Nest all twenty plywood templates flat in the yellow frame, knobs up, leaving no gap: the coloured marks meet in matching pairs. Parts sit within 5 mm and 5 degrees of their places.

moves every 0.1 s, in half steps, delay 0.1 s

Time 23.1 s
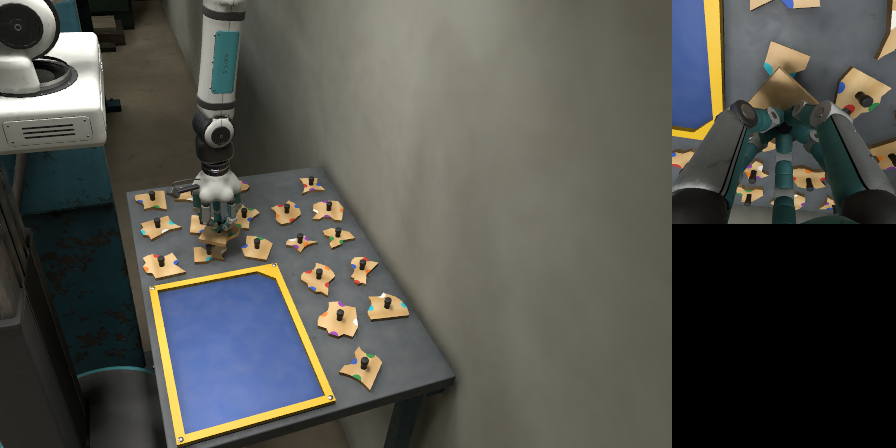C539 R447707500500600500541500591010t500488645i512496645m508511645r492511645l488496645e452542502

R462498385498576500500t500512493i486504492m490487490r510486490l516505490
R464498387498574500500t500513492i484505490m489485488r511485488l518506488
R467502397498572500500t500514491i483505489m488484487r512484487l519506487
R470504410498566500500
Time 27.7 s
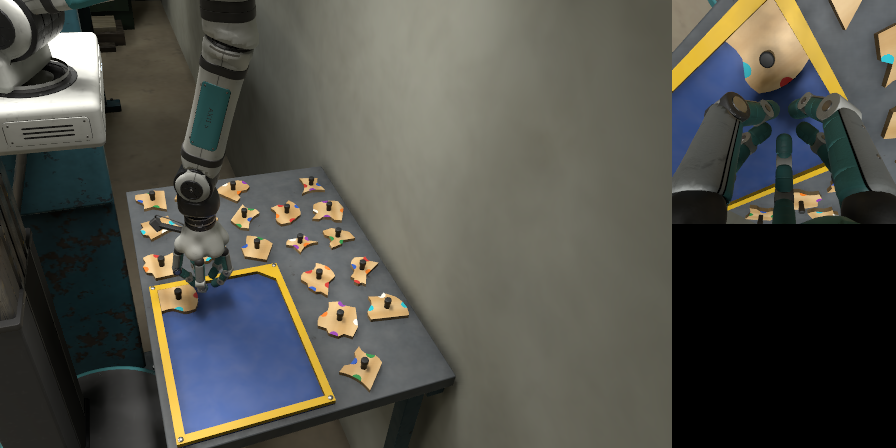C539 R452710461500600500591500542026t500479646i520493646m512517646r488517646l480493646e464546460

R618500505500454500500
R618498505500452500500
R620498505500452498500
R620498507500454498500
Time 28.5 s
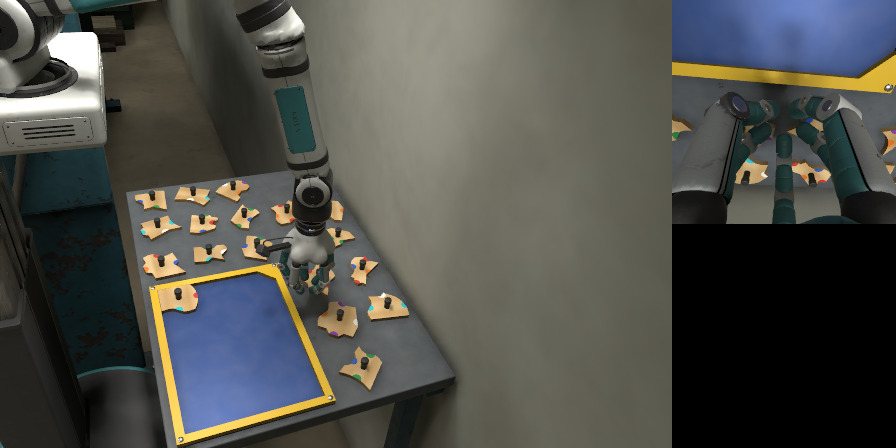C539 R505710463499600500541500591026t500479646i520493646m512517646r488517646l480493646e466553464

R618498507500454498500
R616498506500454498500
R612500504500456498500
R592502503500464498500
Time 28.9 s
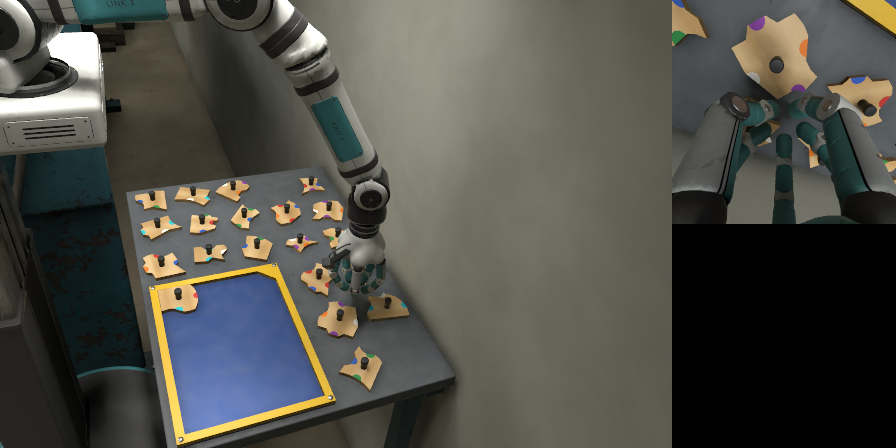C539 R531710465500600500506500600026t500479646i520493646m512517646r488517646l480493646e470565464

R566502503500474498500
R538500501500484498500
R514500501
hold
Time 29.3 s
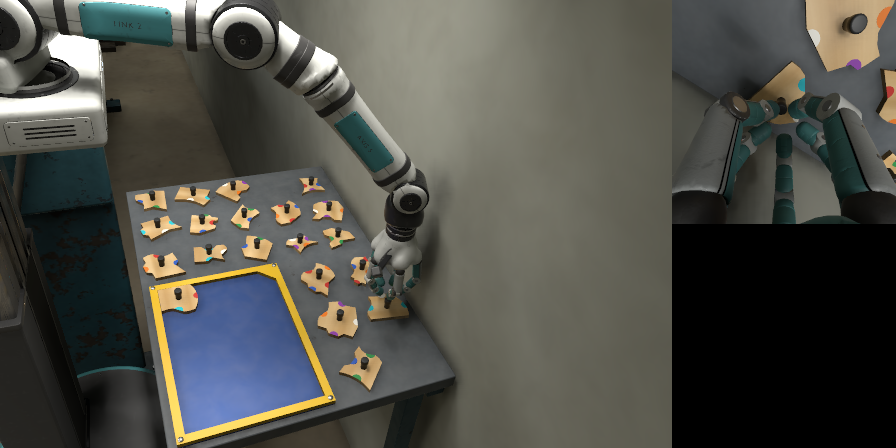C539 R546711466499600500485500599026t500479646i520493646m512517646r488517646l480493646e471579465

R498498500
hold
R498506498
R500522498
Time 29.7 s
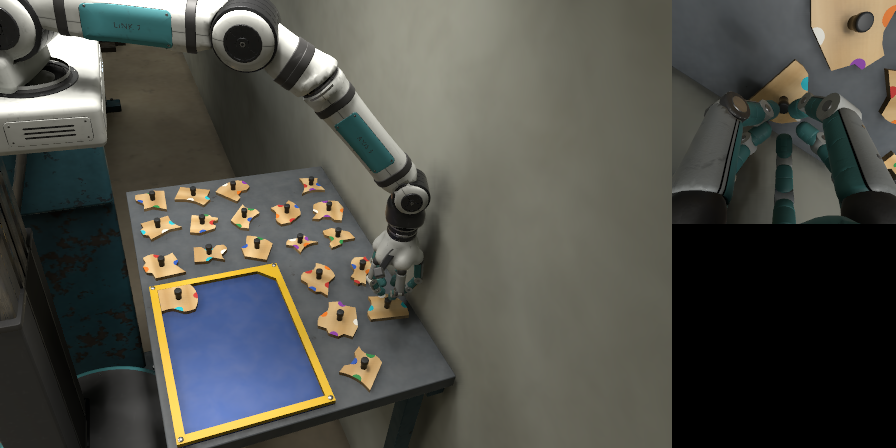C539 R547711466500600500485500599026t500479646i520493646m512517646r488517646l480493646e471580465

R498534500
R498536500
R498528500t500503500i498501500m498497500r502498500l502501500
R498518500t500505500i495502500m497496500r502496500l506502500
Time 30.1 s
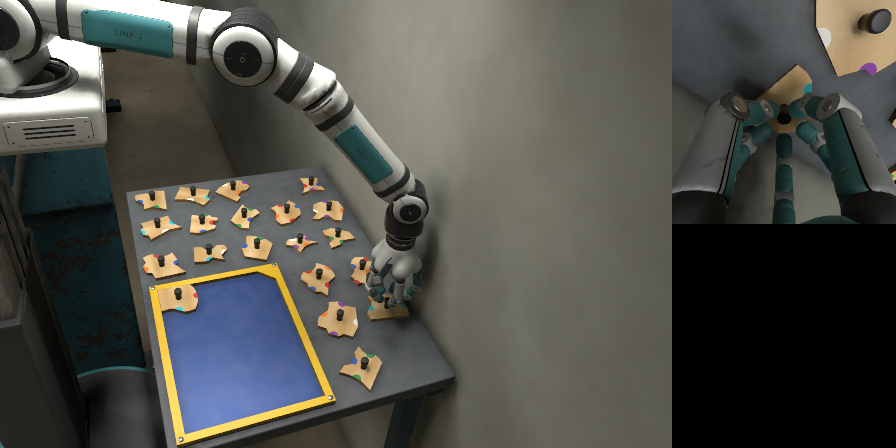C539 R547717466500600500485500599026t500479646i520493646m512517646r488517646l480493646e471587465

R498506500i492503500r502496500l509503500
Rt500505500i496502500m497496500r503496500l504501500
R498498500t500505500i496502500m497496500r503496500l505502500
Ri497501500r503496500l503501500
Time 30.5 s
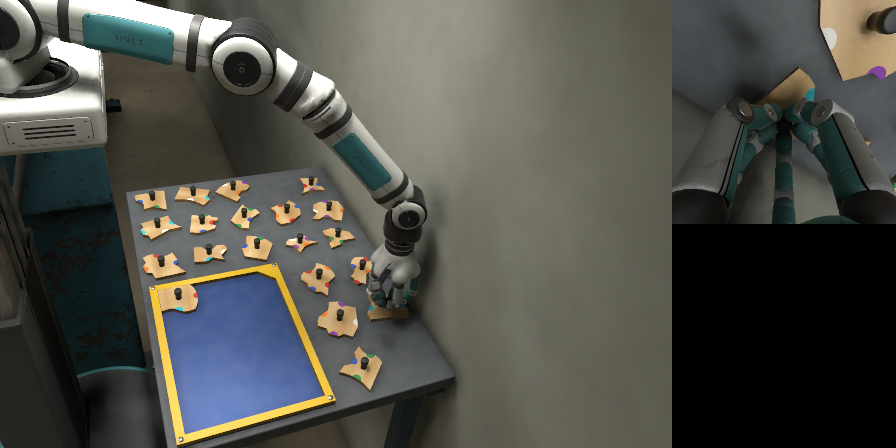C539 R547720466500600500485500599017t500484647i514495647m510513647r490514647l486495647e470589465

R498486500t500503498i494502497m497495497r503496497l506502497
R498468500t500507495i488504492m493490492r507491492l512504492
R488450497500504500500t500509493i486505490m491488490r508489490l515505490
R467440492500512500500t500508495i487504492m492489492r507490493l513504492
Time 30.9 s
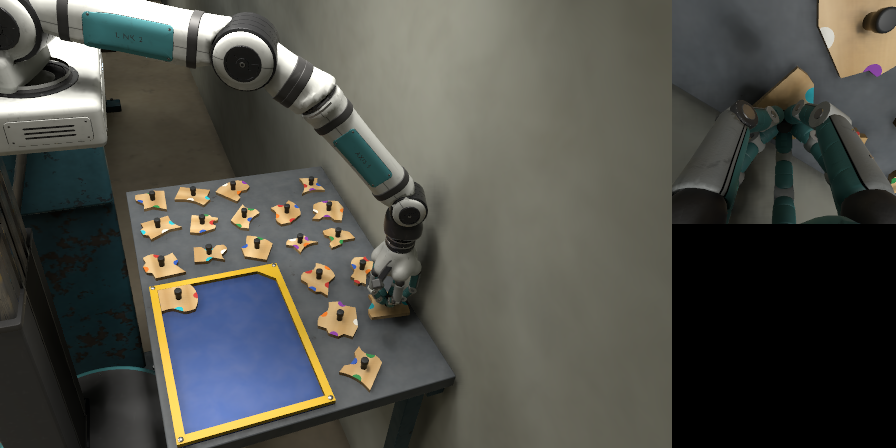C539 R547717466500600500485500599012t500487646i513496646m508511646r492511646l487496646e471586465

R439448486500522500500t500510494i484505490m490487490r509488491l516505489
R413468480500532500500t500511494r509487491l517505489
R391486476500540502500i483506489m490486489r509487490l517505488
R378494473500546502500t500511493i482506488m489485488r510486490l518506488
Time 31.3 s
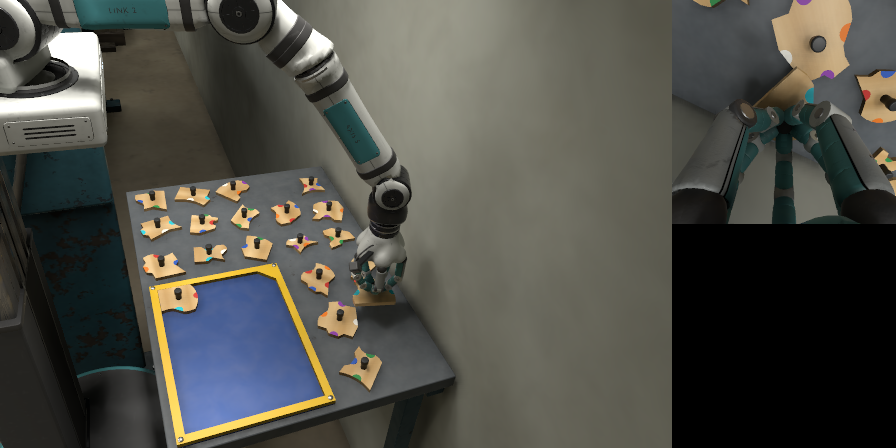C539 R535707463501600500501500600010t500487645i512496645m508511646r492511645l488496646e470566463

R370498471500548500500t500512492i480507487m488484487r511485488l520506486
R368498470500550500500
R368498470500550502500
R368500470502550502500
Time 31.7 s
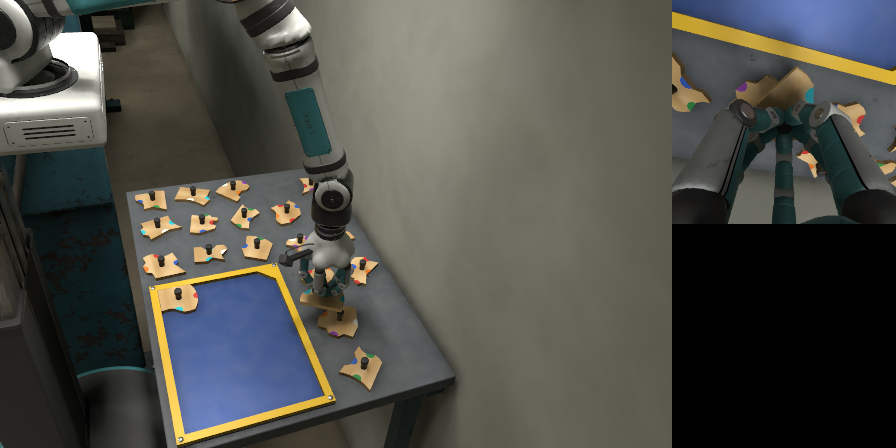C539 R508707457501600500536500593010t500488645i512496645m508511645r492511645l488496645e466551459

R368500470502550502500
R368498470500550502500
R370498471500548500500
R370500471500548500500
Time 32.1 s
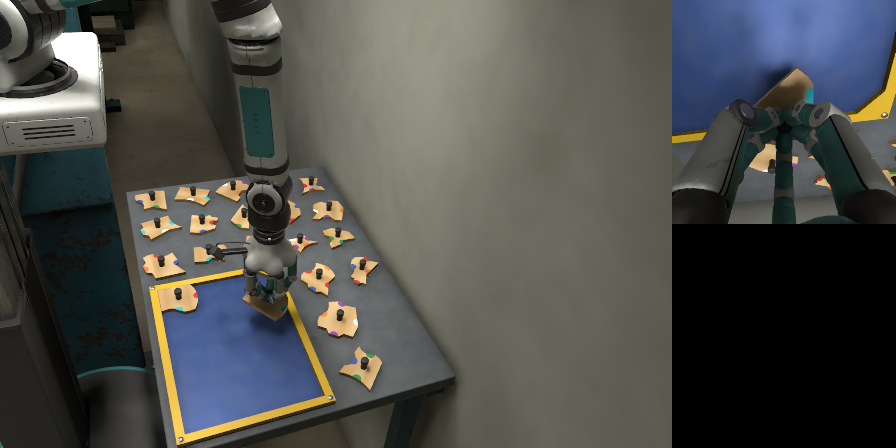C539 R479707450500600500568500573010t500488645i512496645m508511645r492511645l488496645e462544453

R370500471500548502500
R374502473500548502500
R389506476500542500500
R419508482500530500500
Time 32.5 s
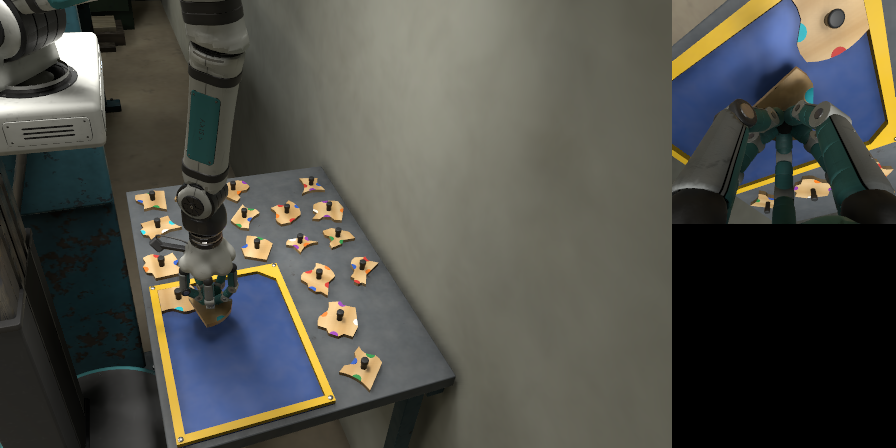C539 R452707444500600500590500544010t500488645i512496645m508511645r492511645l488496645e460543442

R451508488500518502500
R476504496500508502500
hold
R500498500498500500500
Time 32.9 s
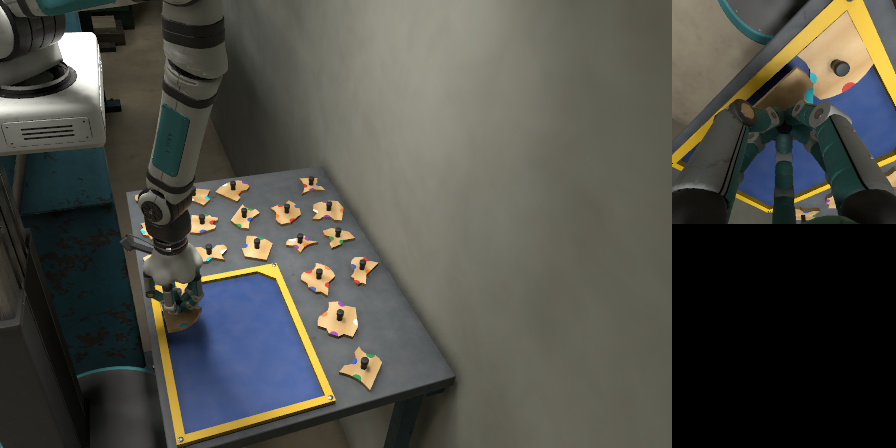C539 R439709441500600500596500529010t500488645i512496645m508511645r492511645l488496645e458547434

hold
R500500500
R500506500500502500500
R498522500500506500500
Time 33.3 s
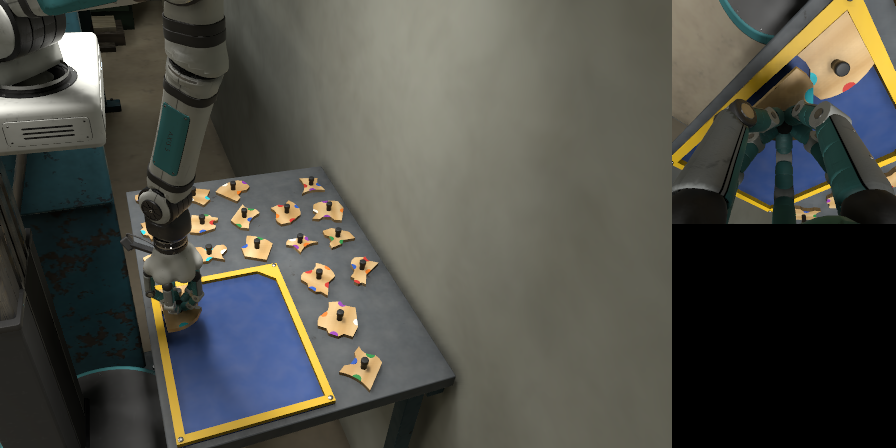C539 R440709441500600500596500529010t500488645i512496645m508511645r492511645l488496645e459547434

R498534500500506500500
R498534500t500512493i480507486r510485489
R498528500
R496522502
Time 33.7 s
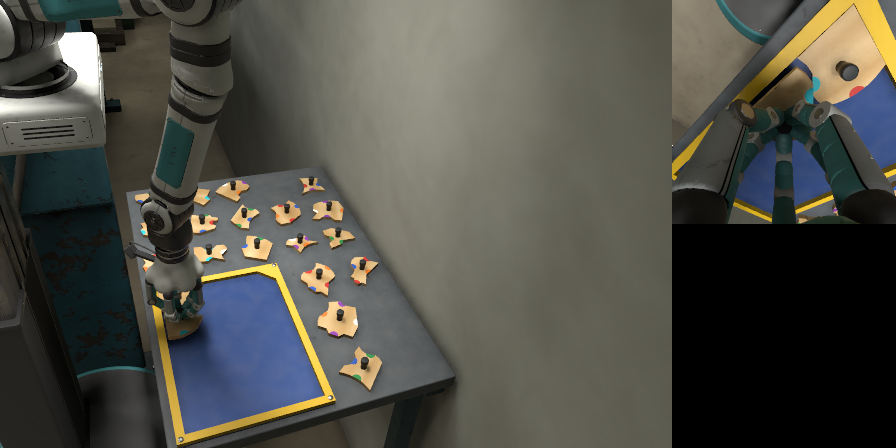C539 R440715441500600500597500526010t500488645i512496645m508511645r492511645l488496645e461553433

R494516502
R494510502
R496506502500502498500
hold
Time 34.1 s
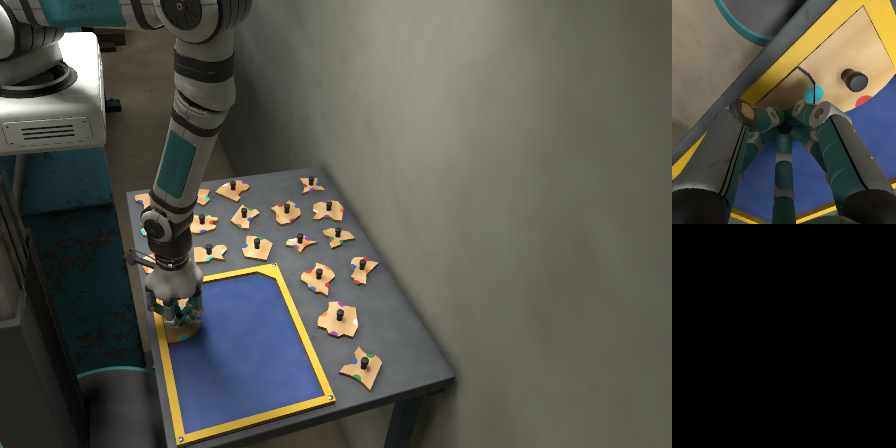C539 R439719442500600500597500526010t500487645i512496645m508511645r492511645l488496645e462558433

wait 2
R498500500t500507496i487504492m493490493r506491494l513503492
R498502500t500501499i498501499m499498499r501498499l502501499
Rt500499500i501500500m500501500r500501500l499500500
hold
Rt500499500i501500500m500501500r500500499
R498498500m501500500r499500500l499500500
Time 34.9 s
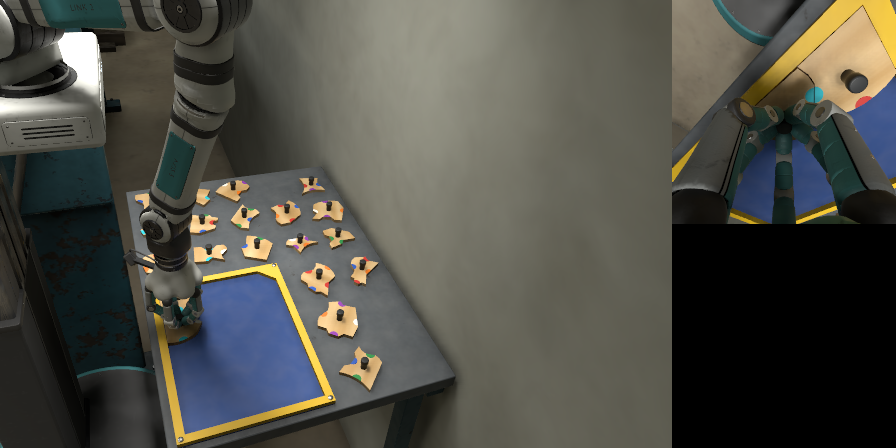C539 R439720442500600500597500525013t500486645i514496646m509512646r491512646l486496646e462558433

R498478500t500496500i504499500m503503500r497503500l496499500
R500460502i504498499m503503499r497504499l496498499
R503458516500506500500t500497500m502503500r498503500l496498500
R507466537500516500500t500497501i503499501r499502501l497499501
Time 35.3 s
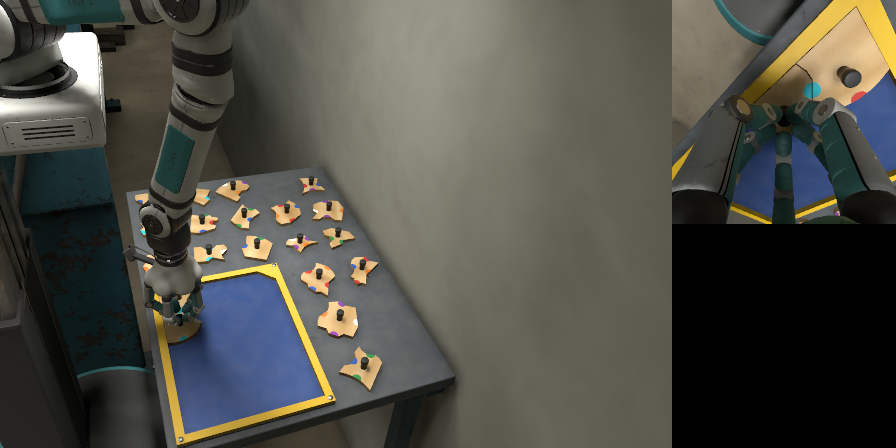C539 R439715442500600500597500525019t500483645i516495645m511514646r489514645l484495646e461554434

R513476565500528500500m501502501r499502502l497499501
R518486590502538500500t500498501i502500501
R512494605502544500500
R504498609500548500500t500499500
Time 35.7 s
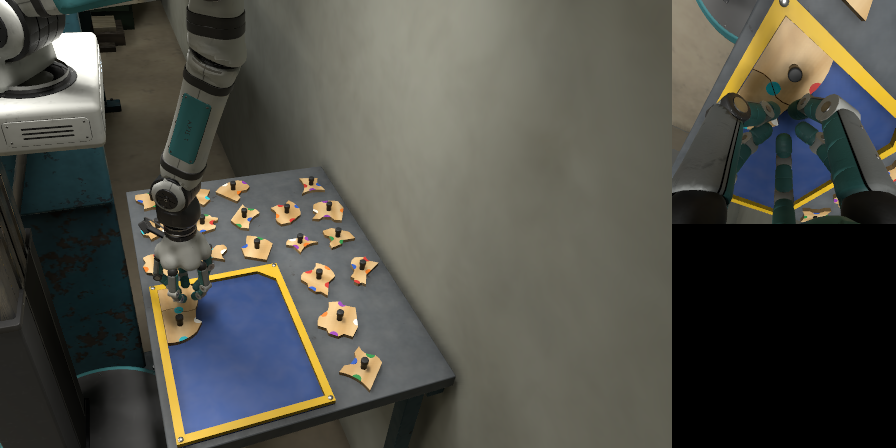C539 R442710455500600500600500505025t500480646i519494646m512516646r488517646l480493646e464548452

R494498610500548500500
R484498611502548498500t500499500
R470500608502548498500
R458500603502548500500
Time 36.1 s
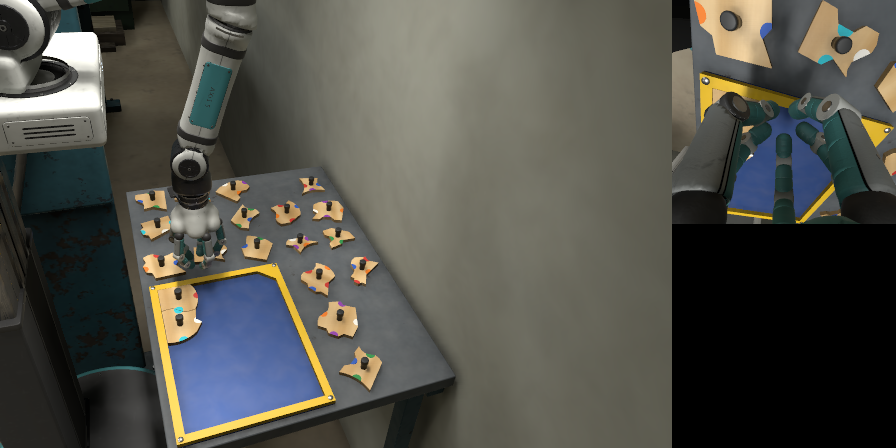C539 R441710479500600499595499470026t500479646i520494646m512517646r487517647l480493646e462548485

R447500598502548500500
R435500592502548500500
R424500583504548500500
R418500574504548500500
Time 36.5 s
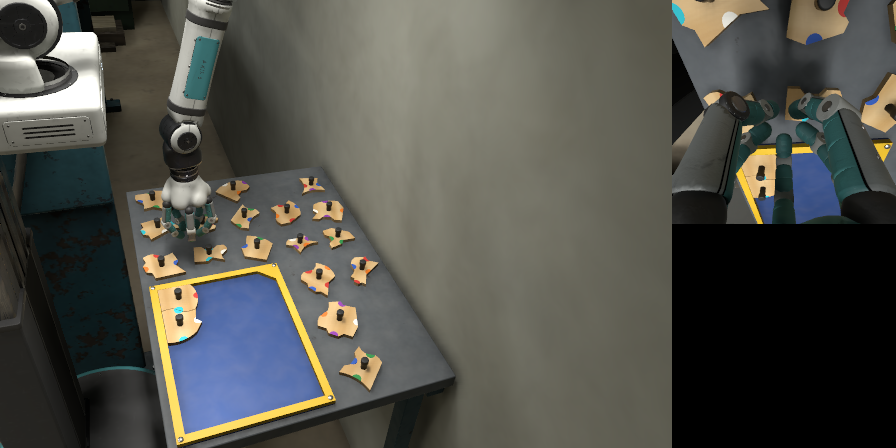C539 R430710502500600499578499438026t500478646i520494646m512517646r487517647l480493646e447548515

R415500564502546500500
R418502554502544500500
R435504537502534502500
R456504521502522502500
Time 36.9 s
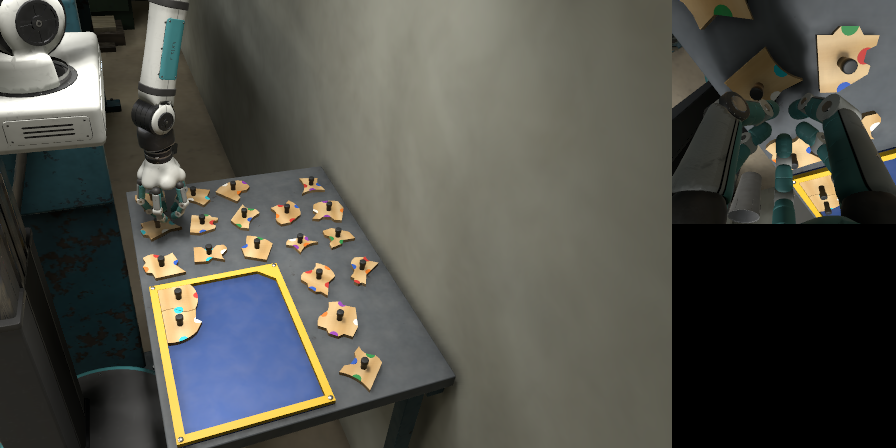C539 R413710517501600499553499415026t500478646i520494646m512517646r487517647l480493646e423548536

R479502509
hold
R500500498500502500500
hold
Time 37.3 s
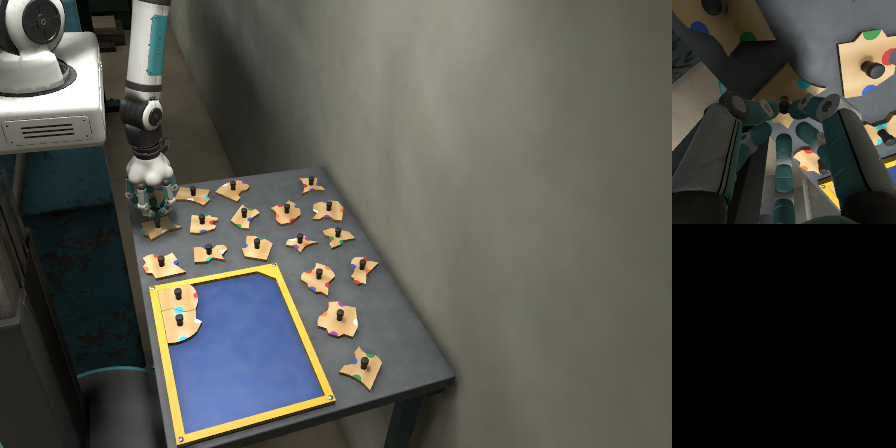C539 R407711520500600500544500410026t500478646i520494646m512517646r487517647l480493646e416549540

hold
R498514500
R498530500
R500536500
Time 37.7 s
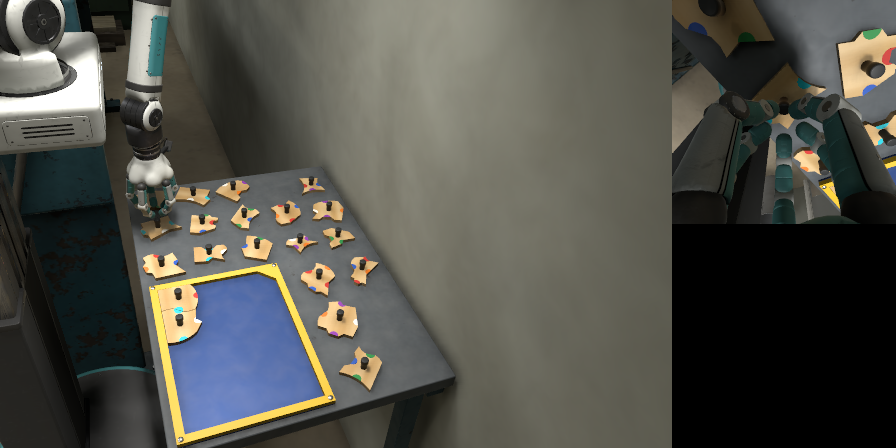C539 R407712520500600500543499410026t500478646i520494646m512517646r487517647l480493646e415550540

R500532500t500501500i499500500m499499500r501499500l501501500
R500522498t500505500i496501500m498497500r503496500l504502500
R498512496
R498506498t500505500i496501500m497496500r503496500l505501500
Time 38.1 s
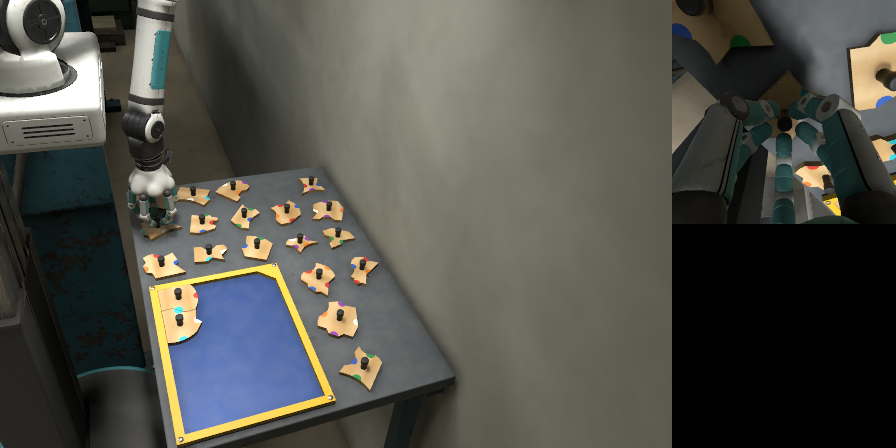C539 R407719520500600499543499410024t500480646i519494646m512516646r488516647l481494647e416558543

Rt500505500i496501500m497496500r503496500l505501500
R500498498t500505500i496501500m497496500r503496500l505501500
R500494498t500500499i499500499m499499499r501498499l502501499
R500476498t500505496i492503495m495493494r506492494l508503494
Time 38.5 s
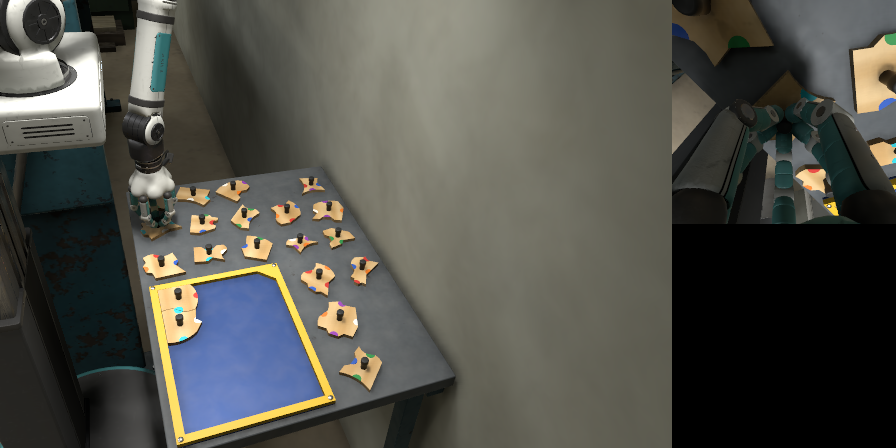C539 R407720520500600500543499410014t500486647i515495647m509512647r491512647l486495647e416559543

R502458496502498500500t500511493i485505490m490487489r510486489l515505490
R515446489502492500500t500514492i482506488m488484488r512484487l518506488
R532444476500486500500t500514492i482506488m488484488r512484487l518506488
R557460460500476500500
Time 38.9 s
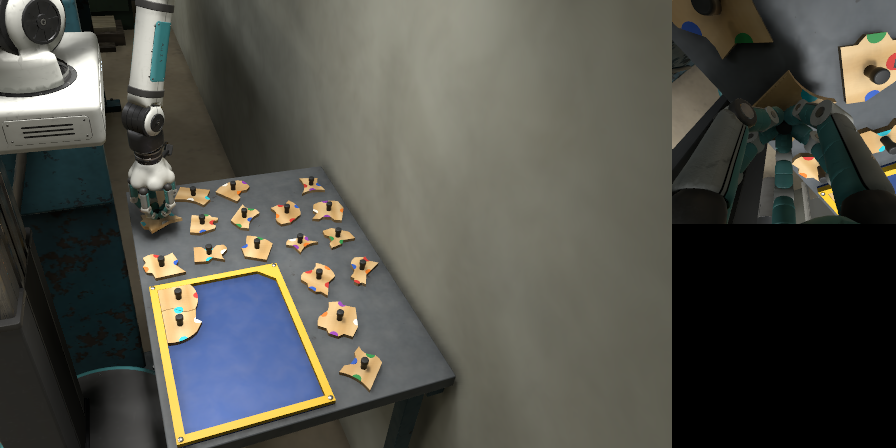C539 R408713520500600500546500411010t500487645i513496645m508511645r492510646l488496645e418551540

R578480445500466500500
R589492434498462500500r512484487
R590496426498460500500
R586498422500458500500
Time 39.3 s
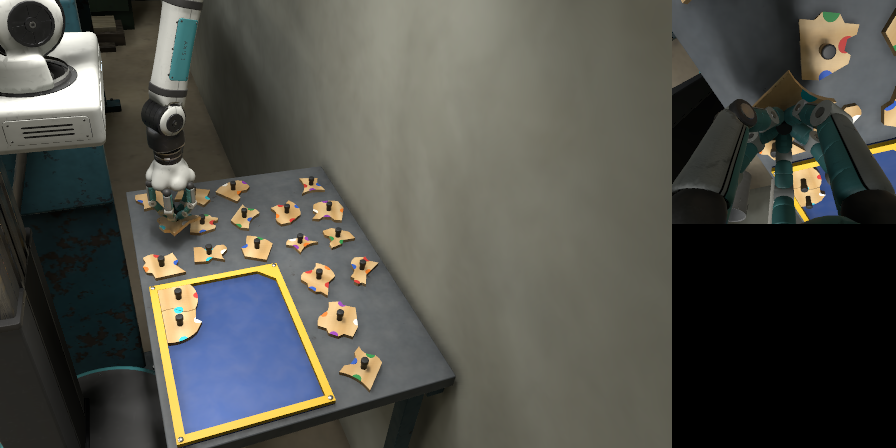C539 R424707509500600500565500424010t500487645i513496645m508511645r492510646l488496645e438545523

R582498416500458498500
R579498409498460498500
R575498401498460498500
R566500390500460500500
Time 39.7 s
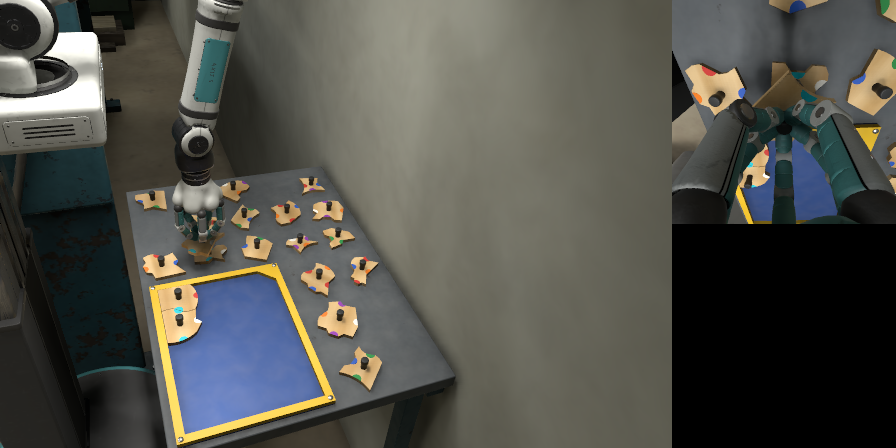C539 R442707491500600500585500447010t500487645i513496645m508511645r492510646l488496645e456544496

R557500382500458500500
R539498374498458498500
R523498371498458498500
R505500370498458500500
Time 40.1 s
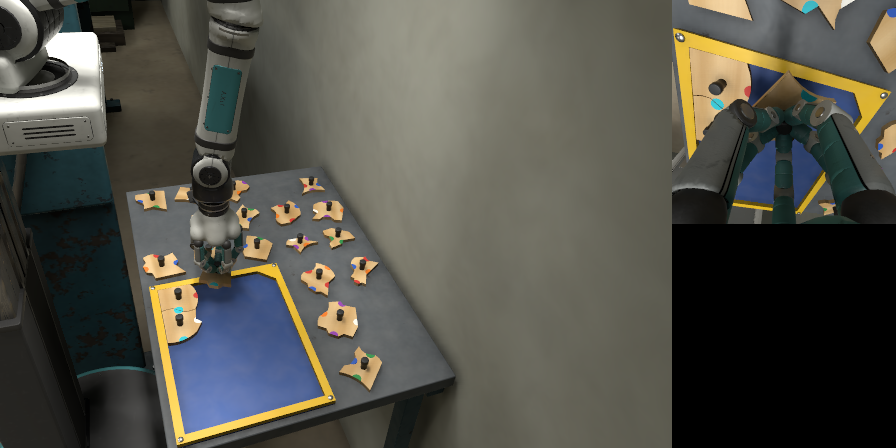C539 R454707466500600501597500476010t500487645i513496645m508511645r492510646l488496645e462543465

R489500369498458500500
R475502376498458498500
R464504387498460498500
R466508413498470500500
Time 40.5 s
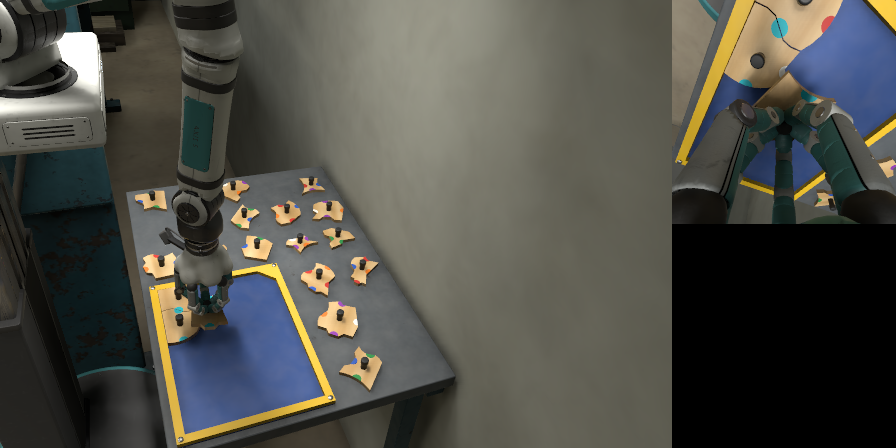C539 R453707437500600501600500507010t500487645i513496645m508511645r492510646l488496645e457543435

R474510442498480500500
R486506471498488500500
R495502492
hold
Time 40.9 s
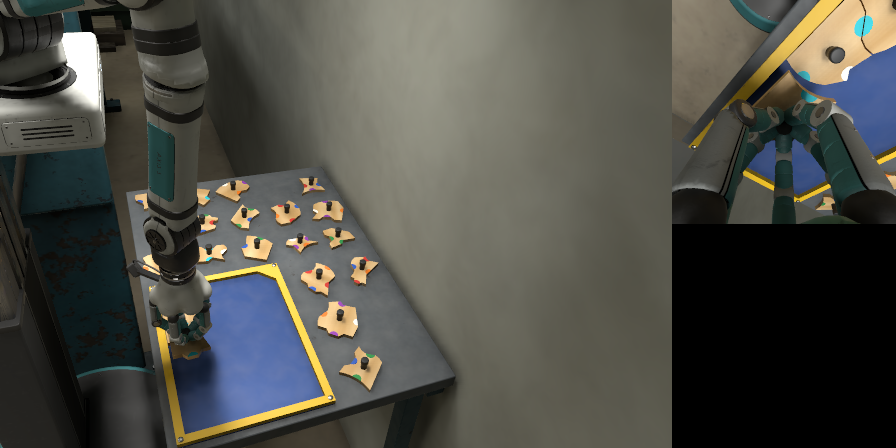C539 R447709423501600501597499524010t500487645i513496645m508511645r492510646l488496645e451544420

R500498502
hold
hold
hold
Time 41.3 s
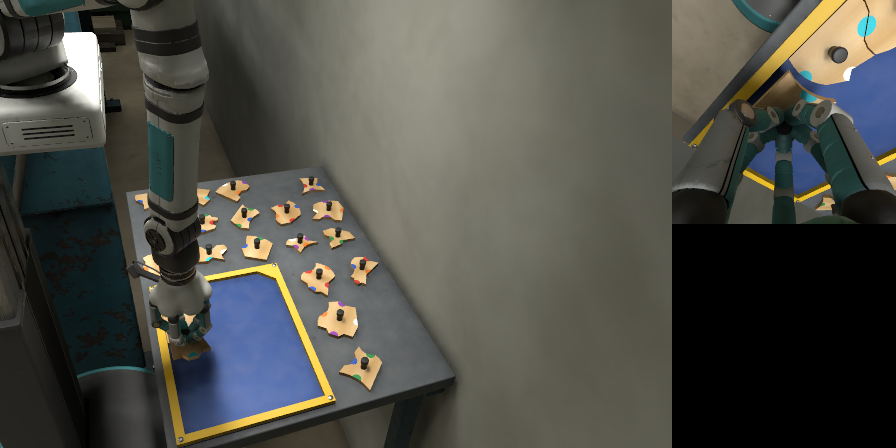C539 R447709423500600500597500524010t500487645i513496645m508511645r492510646l488496645e451545420

hold
R498498502
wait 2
R498516500500502500500
R498534500
R498536500500502500500
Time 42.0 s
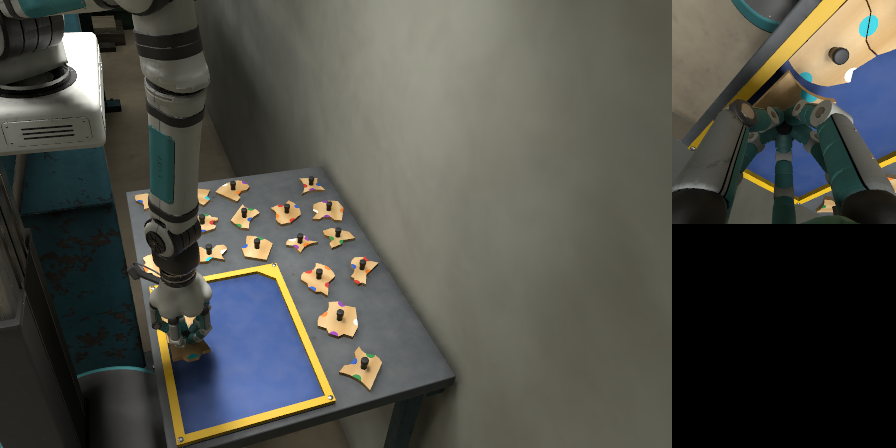C539 R447711423500600500597500523010t500487645i513496645m508511645r492510646l488496645e451546420

R500530500
R498524500
R496518502
R494510502
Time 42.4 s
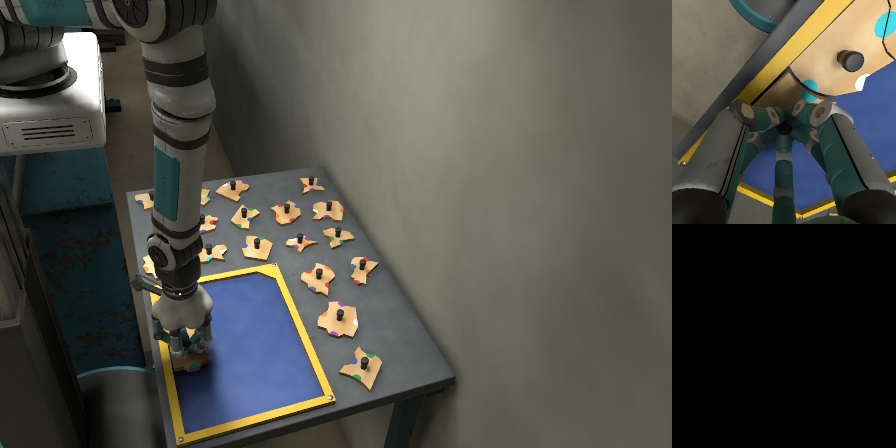C539 R447718423500600500597500523010t500487645i513496645m508511645r492510646l488496645e454553419

R496506502t500514491i483505489m489484488r513483486l518505489
hold
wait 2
R498500500t500507496i491503495m494492495r507491494l509503495
R498502500t500500501i499500500m500499500r500499500l501500500
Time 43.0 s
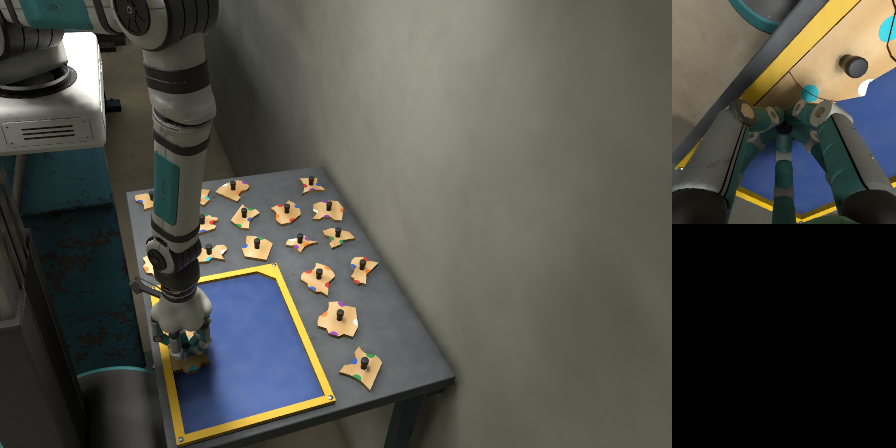C539 R447719423500600500597500523010t500487645i513496645m508510645r493510646l488496645e454555418

Rt500499500i501500500m500501500r500501500l499500500
Rr500501500
Rt500499499i500500499m500500499r500500499l499500499
R498496502i501500499m501501499r499501499
R498478502t500496499i504499499m503503499r497503499l496498499
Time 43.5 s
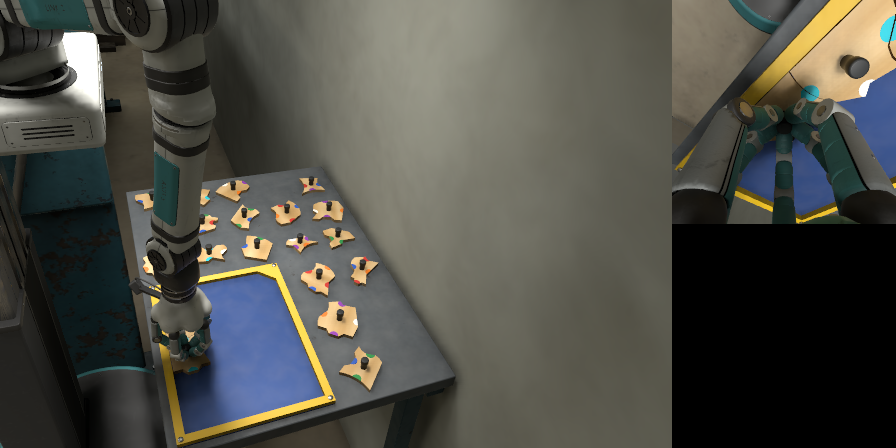C539 R447720423500600500597500523014t500485646i514495645m509512646r491512646l486495646e454556418

R500458504t500496500i504498500m503504500r497504500
R503456520500504500500i503499501m502503501l496499501
R505466542500510500500t500498501i502499501r498503501l497499501
R511478575500518500500t500498501i502500501m501501501l497500501
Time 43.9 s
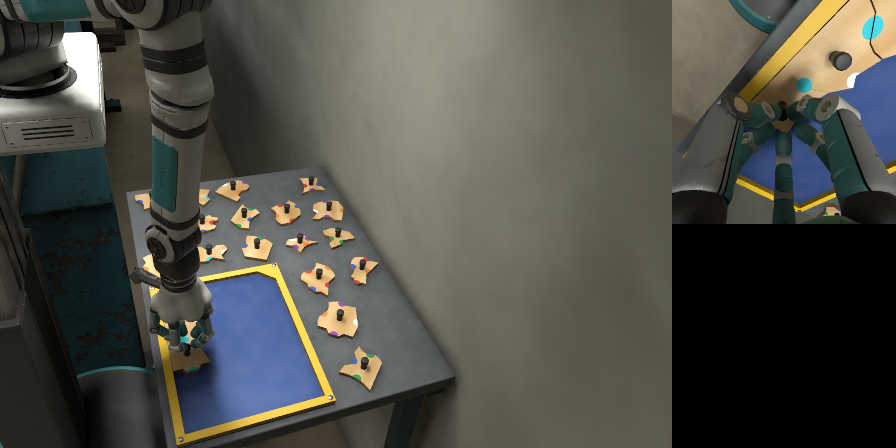C539 R447713425500600500598500522022t500481645i518494645m512515645r489515646l483494645e453549421

R513486603500524500500m501501501l498500501
R509494621500528500500
R505498627500530500500i501500501
R497498626500530500500m500501500
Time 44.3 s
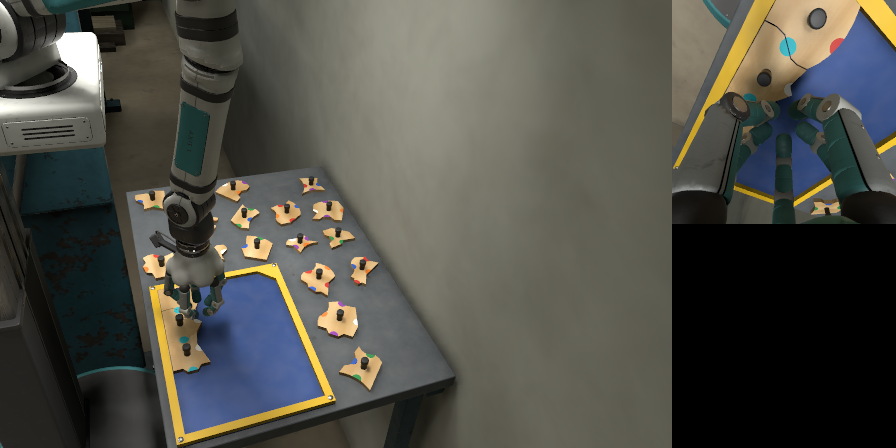C539 R450710445500600500600500505025t500479646i519494646m512516646r488517646l480494646e461546443

R491498626502530498500t500499500
R485500623502530498500
R481500621502528500500
R478500617502528500500
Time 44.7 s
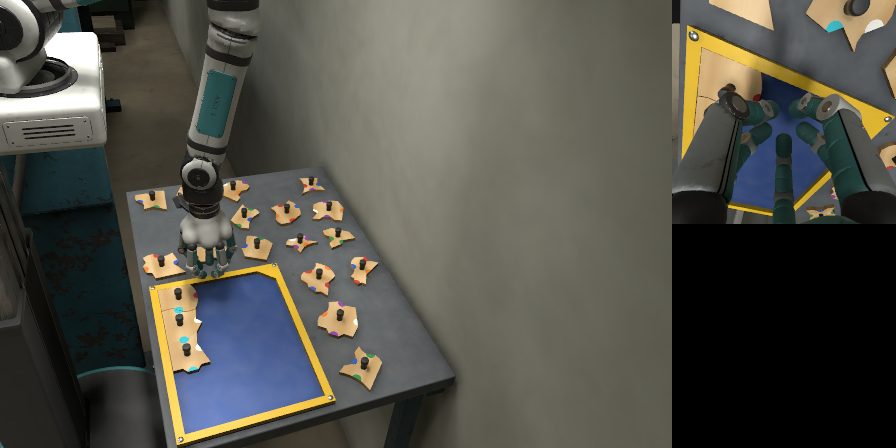C539 R449710473500600499598500482026t500479646i520494647m512517646r488517646l480494646e463547476

R476502607502526500500
R478504583504520500500
R484504553504514500500
R492502524
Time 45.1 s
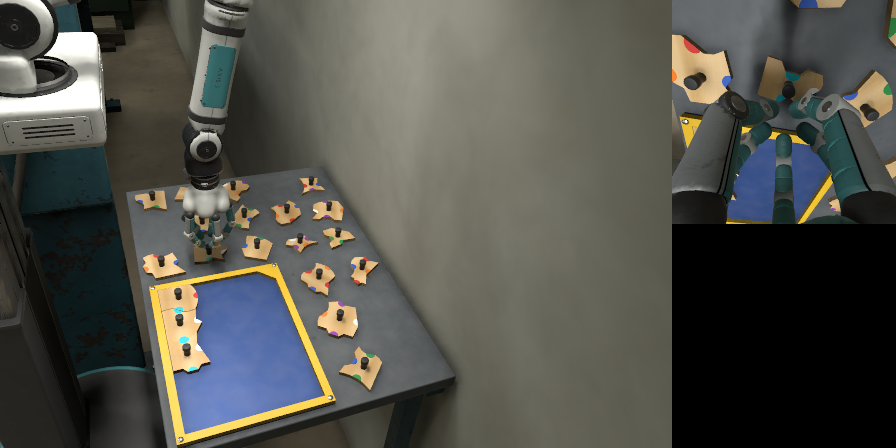C539 R444710496500600499594500465027t500478646i520494647m513517646r488517646l480494646e455547502

hold
hold
hold
hold
